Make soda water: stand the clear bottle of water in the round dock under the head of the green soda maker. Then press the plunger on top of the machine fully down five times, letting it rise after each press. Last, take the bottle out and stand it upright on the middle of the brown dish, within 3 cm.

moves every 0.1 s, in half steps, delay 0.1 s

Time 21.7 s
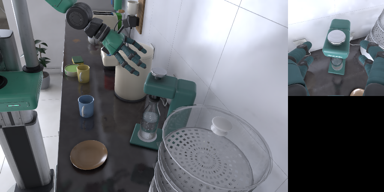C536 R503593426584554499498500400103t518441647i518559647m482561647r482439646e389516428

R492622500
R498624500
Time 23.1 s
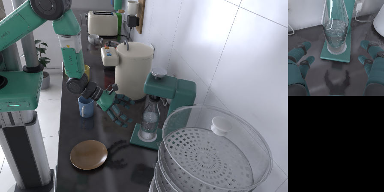C536 R500653426585552498498500400104t518440647i518560647m482560647r482440647e432546427

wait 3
R502498500
hold
hold
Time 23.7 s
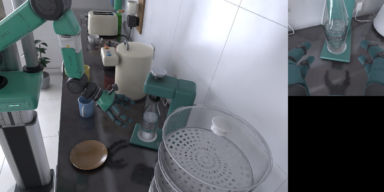C536 R500653426585553498498500400104t518440647i518560647m482560647r482440647e432546427

hold
R520514499t500505500i500495500m500495500r500505500
R543528498
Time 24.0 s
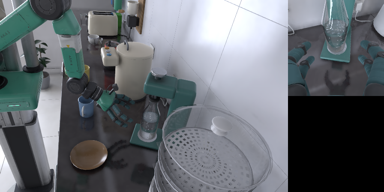C536 R501653426585552498498500400102t518441647i518559647m482559647r482441647e432546427

R567540499t500501500i500499500m500498500r500501500
R576540499t500505501i500492501m500491501r500508501
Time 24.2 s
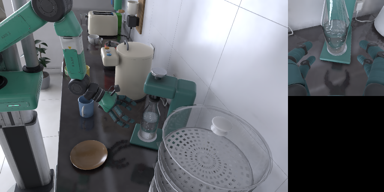C536 R505656426585553498498500400096t518444647i518556647m482556647r482444647e435551427

R576532499t500501500i500499500m500499500r500501500
R569524498t500503500i500492500m500492500r500508500
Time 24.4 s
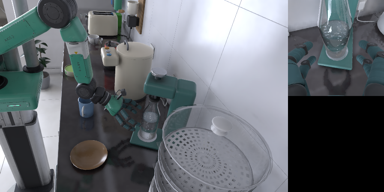C536 R514660426585553498498500400090t518446647i518552647m482552647r482447647e438555427

R561516498t500502499i500497499m500497499r500503499
R549510499t500505500i500496500m500496500r500504500
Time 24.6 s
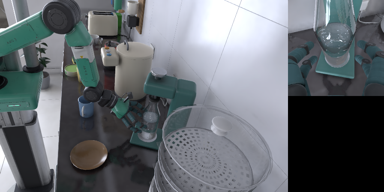C536 R519662426585553498498500400088t518446647i518550647m482550647r482449647e440558427

R529504500t500503500i500497500m500497500r500504500
Rt500503500i500497500
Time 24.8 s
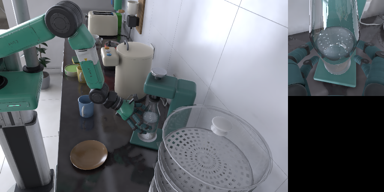C536 R523663426585553498498500400083t518449647i518549647m482548647r482451647e441560427

R502500500t500503500
R500500500t500504500i500495500m500495500r500505500
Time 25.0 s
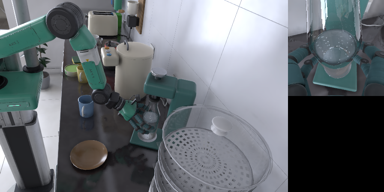C536 R524663426585553498498500400080t518451647i518547647m482547647r482453647e441560427

Rt500504500i500495500m500495500
Rt500504500i500495500m500495500r500505500
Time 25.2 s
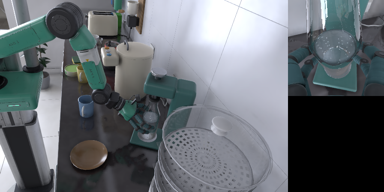C536 R524663426585553498498500400074t518454647i518544647m482544647r482455647e441560427

Rt500504500i500500499m500500501r500499500
Rt500505499i500490499m500490499r500510499
Rt500513499i500479497m500478497r500521497
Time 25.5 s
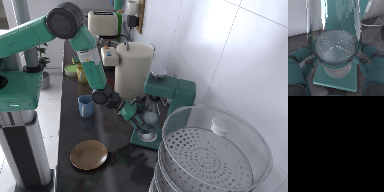C536 R524663426585553498498500400072t518455646i518543646m482543647r482456647e441560427

Rt500519498i500470495m500469494r500530495
Rr500529495
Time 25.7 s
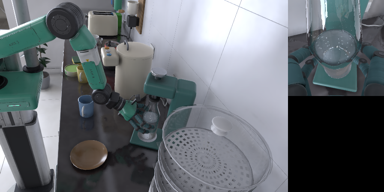C536 R524663426585553498498500400070t518456646i518542646m482542647r482457646e441560427

Rm500472495
hold
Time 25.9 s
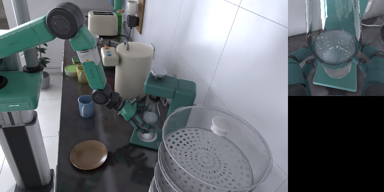C536 R524663426585553498498500400070t518456647i518542646m482542647r482457646e441560427

hold
R493492496500498502500
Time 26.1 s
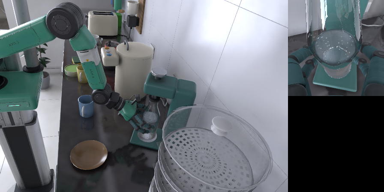C536 R524663426585553498498500400070t518456647i518542646m482542647r482457646e441560427

R483484490500496502500
R462484476500494502500
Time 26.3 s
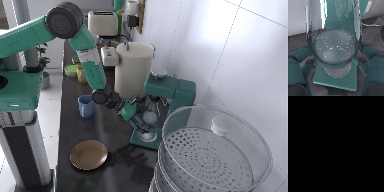C536 R522662425584554500500500400070t518456647i518542646m482542647r482457646e441559426

R442486464500492500500
R427488457500490500500
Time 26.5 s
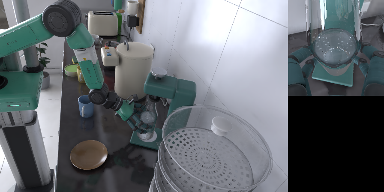C536 R516661421584554502502500400070t518456647i518542646m482542647r482457646e439556423

R421486453500488500500
R416480450500488500500
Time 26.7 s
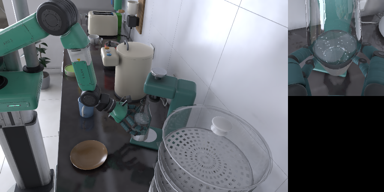C536 R509660417584554505506500400070t518456647i518542646m482542647r482457646e437554418

R409476445500486500500
R403478442500486500500
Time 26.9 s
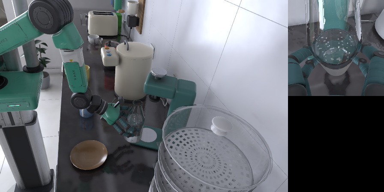C536 R503658413584554508509500400070t518456647i518542646m482542647r482457646e434551412

R398486441500484500500
R398496439500484500500
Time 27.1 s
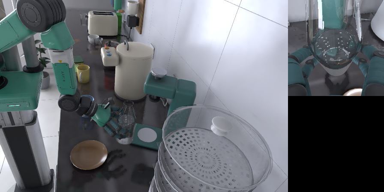C536 R493657408583554512514500401070t518456647i518542646m482542647r482457646e429548404

R402498441500484500500
R404498442500484500500
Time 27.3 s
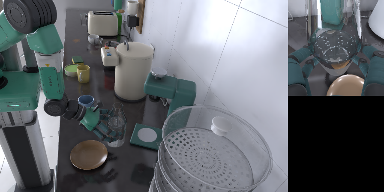C536 R482657401582554517521500402070t518456647i518542646m482542647r482457646e425548395

R405498444500486500500
R416498450500488500500
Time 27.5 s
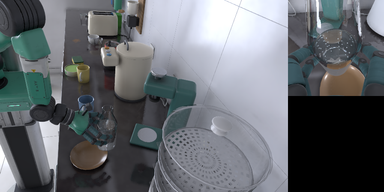C536 R475657397582554520524500403070t518456647i518542646m482542647r482457646e420547387

R429500459500492500500
R448498469500494500500
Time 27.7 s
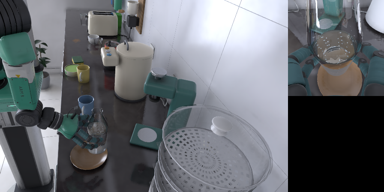C536 R467657392581554523527500404070t518456647i518542646m482542647r482457646e415547380

R463500480
R481498488500498500500
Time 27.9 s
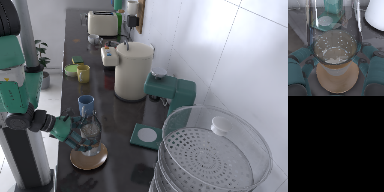C536 R464657390581554524529500404070t518456647i518542646m482542647r482457646e412547377

hold
hold
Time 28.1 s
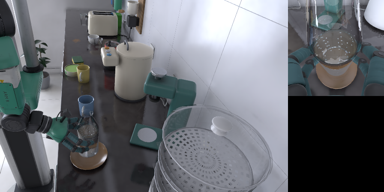C536 R463657390581554524529500404070t518456647i518542646m482542647r482457646e412547376

hold
R500514500
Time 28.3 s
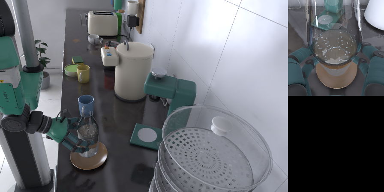C536 R463657390581554524529500404070t518456647i518542646m482542647r482457646e412547376

R500528500
R500538500
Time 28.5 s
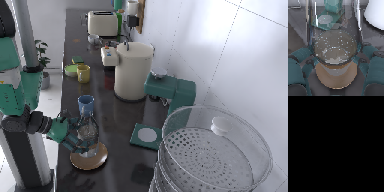C536 R463660390581554524529500404070t518456647i518542646m482542647r482457646e413550374

R500536500
R500528500
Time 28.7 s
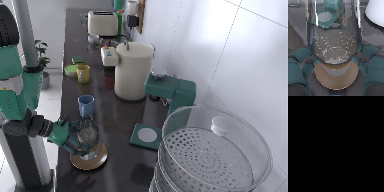C536 R464664390581554524529500404070t518456647i518542646m482542647r482457646e415554373

R498520500
R498510500
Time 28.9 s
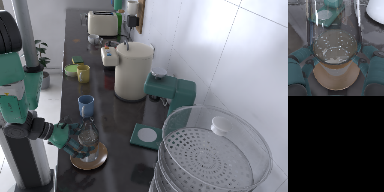C536 R464666390581554524529500404070t518456647i518542646m482542647r482457646e416556372

R498504500
hold
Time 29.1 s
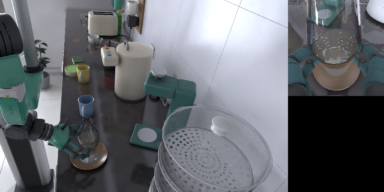C536 R463666390581553524529500404070t518456647i518542646m482542647r482457646e416557371

hold
Rt500509500i500486499m500485499r500515499
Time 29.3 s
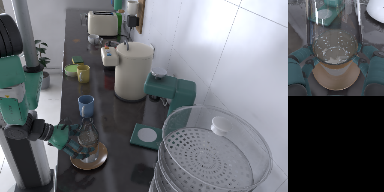C536 R463666390581553524529500404070t518456647i518542646m482542647r482457646e417557371

Rt499500500i500500501m500500501r500500501
Rt500498500i500502500m500502500r500498500
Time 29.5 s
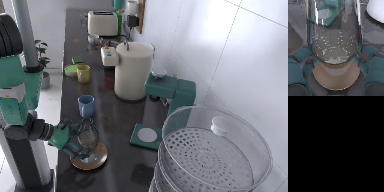C536 R463666390581553524529500404073t518455647i518543647m482544647r482456647e416557371

Rt500496500i500504500m500504500r500496500
R502500501t500490500i500511500m500510500r500490500
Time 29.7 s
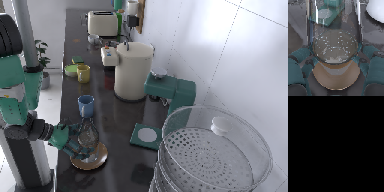C536 R463666390581554524529500404077t518452647i518546647m482546647r482453647e416557371

Rt500490500i500512500m500511500r500490500
Rt500494500i500508500m500507500
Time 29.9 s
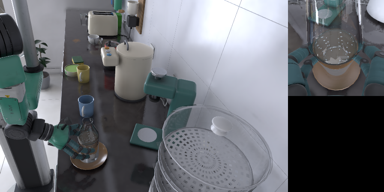C536 R464666390581554524529500404093t518445647i518554647m482554647r482446647e417557371

Rt500499500r500498500
R493498497t500495500i500506500m500506500r500494500
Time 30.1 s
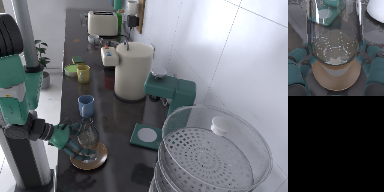C536 R464666390581554524529500404095t518444647i518555647m482555647r482445647e417557371

R478494493t500486500i500515500m500515500r500485500
R458486487499500504500
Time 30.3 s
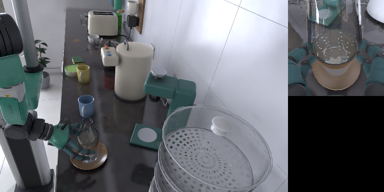C536 R461665390581554524529500404115t518434647i518565647m482565648r482435647e416556371

R438474481498500509500m500509499
R431462479495500515500t500497499
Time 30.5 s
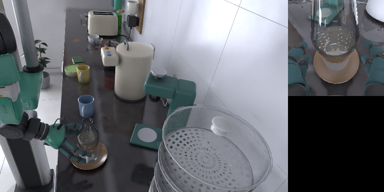C536 R455663388579557524529500404124t518430647i518570647m482569647r482430647e411553369

R441452483494498520500t500499500
R458440487493498522500
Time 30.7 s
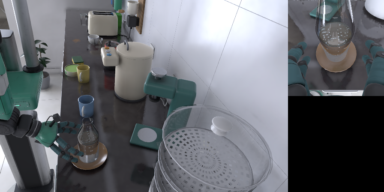C536 R450658386575562523529500404125t518429646i518570647m482570647r482430647e404546370

R478420493
R487402497
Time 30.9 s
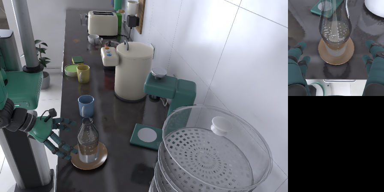C536 R448653386572565522530500404125t518430647i518570647m482570647r482430647e398536377

R494392499501502498500
R496394499503502493500
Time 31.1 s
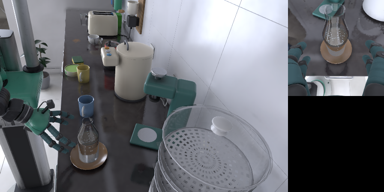C536 R447643385572565522529500404125t518430647i518570647m482570647r482430647e391528385

R500402500504500491500
R500414500504500489500
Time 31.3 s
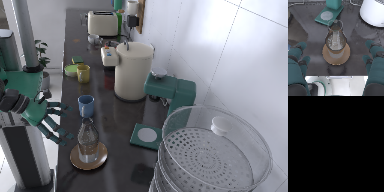C536 R447631385575562523529500404125t518430647i518570647m482570647r482430647e385522391

R500434500504500489500
R500456500
